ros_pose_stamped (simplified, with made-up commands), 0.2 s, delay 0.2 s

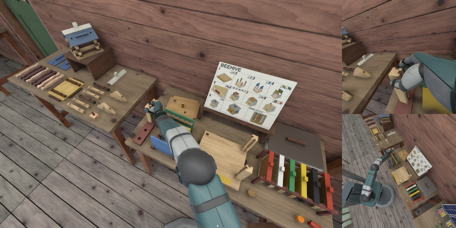R 38 831 173, -54 59 -60, 74 67 0, 23, tips 18 30 124, 25 69 125, 5 67 124. Base. Head 70 53. Camera -34 243 873, 21 57 -80, 94 -35 0
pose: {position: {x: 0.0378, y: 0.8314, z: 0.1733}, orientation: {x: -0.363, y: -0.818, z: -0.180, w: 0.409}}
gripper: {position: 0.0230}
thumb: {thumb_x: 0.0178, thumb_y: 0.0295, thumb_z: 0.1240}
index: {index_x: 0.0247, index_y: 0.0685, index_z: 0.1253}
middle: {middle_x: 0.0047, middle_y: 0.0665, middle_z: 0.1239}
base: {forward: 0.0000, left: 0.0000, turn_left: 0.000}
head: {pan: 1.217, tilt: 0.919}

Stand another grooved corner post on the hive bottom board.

pose: {position: {x: 0.0443, y: 0.8267, z: 0.2573}, orientation: {x: -0.366, y: -0.817, z: -0.179, w: 0.409}}
gripper: {position: 0.0084}
thumb: {thumb_x: 0.0200, thumb_y: 0.0603, thumb_z: 0.1111}
index: {index_x: 0.0227, index_y: 0.0527, index_z: 0.1205}
middle: {middle_x: 0.0048, middle_y: 0.0514, middle_z: 0.1169}
base: {forward: 0.0002, left: 0.0000, turn_left: -0.001}
